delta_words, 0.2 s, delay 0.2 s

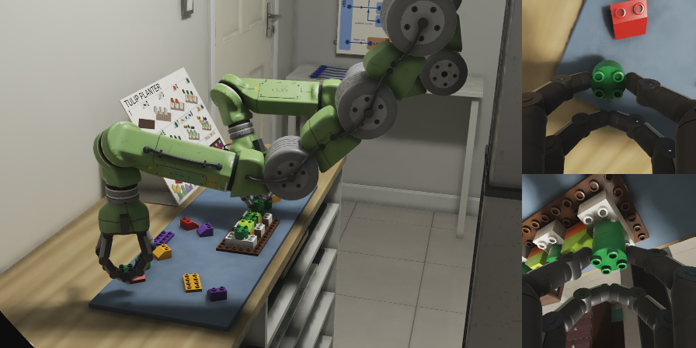R 11 641 1594, 30 91 -30, 71 0 71, 24, tips 18 -20 146, 18 21 146, -18 5 141, -18 -5 141. L -245 660 1258, 0 100 0, 98 0 20, 25, tips 19 19 146, 18 -21 147, -18 -5 141, -18 5 141. Base. Camera 724, 0 34 94, 100 -1 0

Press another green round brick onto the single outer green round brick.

R down 1 near 1 tipright 1 close 1t500499500i500501500m500501500r500499500 L right 12 up 10 away 12 cw 2 close 15t499469484i500544474m500526484r500476484 B500500500
